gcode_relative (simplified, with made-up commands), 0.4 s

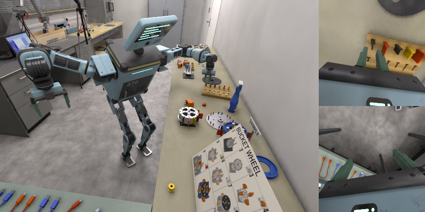R 274 -577 240, 0 0 -100, 0 100 0, 110. L 319 600 68, 1 0 -100, 85 53 0, 24. Base. Camera 1066 -606 708, -62 54 -57, 64 77 3

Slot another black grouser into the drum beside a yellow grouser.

T2 G91 G1 X0.6 Y-1.1 Z-14.7
